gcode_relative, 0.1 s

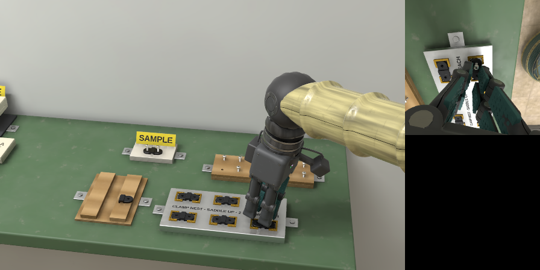R 803 -112 845, 2 17 -99, -99 12 1, 12. Camera -6 -358 1533, 77 34 -54, 41 -91 0

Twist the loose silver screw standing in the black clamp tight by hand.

G91 G1 X-3.1 Y-0.9 Z0.1 A-0.1 B0.0 C10.6 S12.1
